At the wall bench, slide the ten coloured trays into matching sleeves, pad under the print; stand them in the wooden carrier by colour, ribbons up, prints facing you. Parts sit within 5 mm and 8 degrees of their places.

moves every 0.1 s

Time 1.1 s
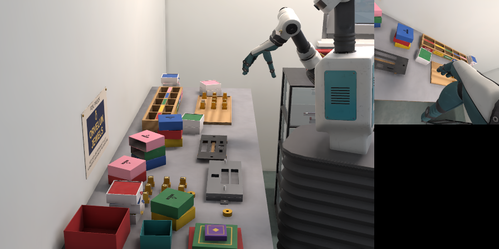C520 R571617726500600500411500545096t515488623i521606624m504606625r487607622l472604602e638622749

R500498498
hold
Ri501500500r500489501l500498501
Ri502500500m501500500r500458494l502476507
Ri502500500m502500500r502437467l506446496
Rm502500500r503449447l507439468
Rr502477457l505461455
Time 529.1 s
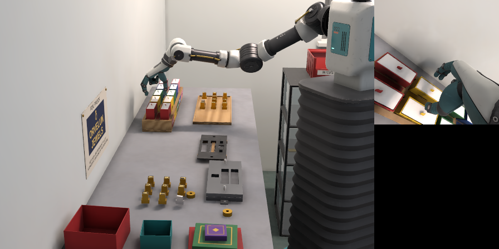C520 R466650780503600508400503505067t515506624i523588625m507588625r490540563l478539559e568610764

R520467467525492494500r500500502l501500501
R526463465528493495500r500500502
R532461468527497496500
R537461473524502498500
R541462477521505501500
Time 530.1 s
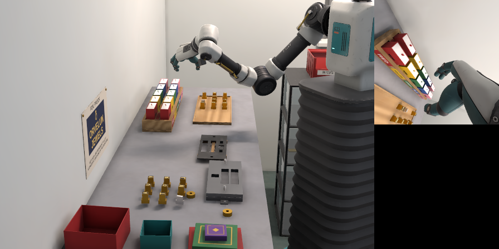C520 R502618758513572568402501517070t515504624i523589625m507589625r490540566l479539560e578629742

R516504497503505501500
R507503498
hold
hold
hold
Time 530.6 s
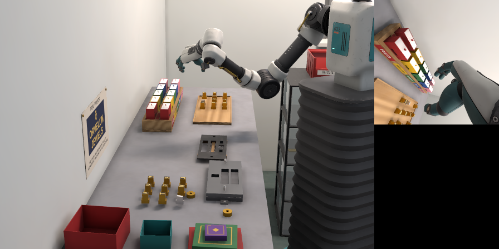C520 R506620758515571569402500522070t515504624i523589625m507589625r490540566l479539560e581631741

hold
hold
R501499499
R500499499
hold
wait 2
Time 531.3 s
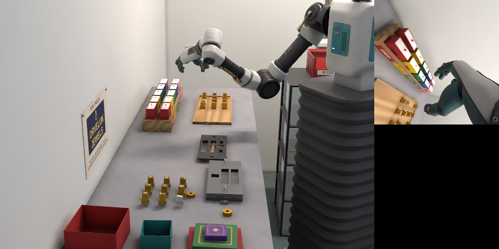C520 R506620757515571569402500522070t515504624i523589625m507589625r490540566l479539560e580631740

hold
hold
hold
hold
hold
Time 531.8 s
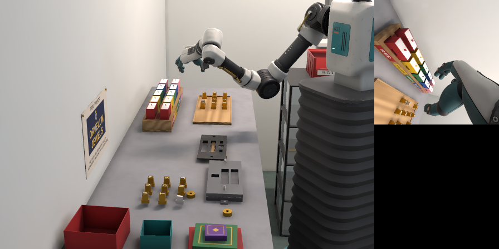C520 R506620757515571569402500522070t515504624i523589625m507589625r490540566l479539560e580631740

done
